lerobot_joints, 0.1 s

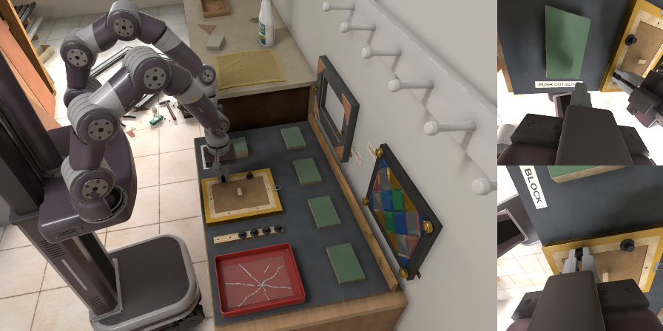R joints -15 25 28 101 0 27 -65, 412 -95 57, -1 0 -100, 99 -16 -1, 13. L joints -12 17 36 90 30 41 -21, 425 40 109, -6 -32 -95, -16 -93 33, 0. Torso joints 632. Base. Camera 261 -909 923, 20 68 -71, 94 -33 -5
{"right_j1.pos": -15.0, "right_j2.pos": 24.5, "right_j3.pos": 28.4, "right_j4.pos": 100.7, "right_j5.pos": -0.2, "right_j6.pos": 26.8, "right_j7.pos": -65.3, "right_grip.pos": 13, "left_j1.pos": -11.6, "left_j2.pos": 16.6, "left_j3.pos": 36.4, "left_j4.pos": 89.8, "left_j5.pos": 29.8, "left_j6.pos": 40.9, "left_j7.pos": -21.4, "left_grip.pos": 0, "t1.pos": 632.3, "forward.pos": 0.0, "left.pos": 0.0, "turn_left.pos": 0.0}

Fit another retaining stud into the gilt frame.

{"right_j1.pos": -14.8, "right_j2.pos": 24.7, "right_j3.pos": 28.6, "right_j4.pos": 100.7, "right_j5.pos": -0.1, "right_j6.pos": 26.3, "right_j7.pos": -65.6, "right_grip.pos": 0, "left_j1.pos": -11.6, "left_j2.pos": 16.6, "left_j3.pos": 36.4, "left_j4.pos": 89.8, "left_j5.pos": 29.8, "left_j6.pos": 40.9, "left_j7.pos": -21.4, "left_grip.pos": 0, "t1.pos": 632.3, "forward.pos": 0.0, "left.pos": 0.0, "turn_left.pos": 0.0}
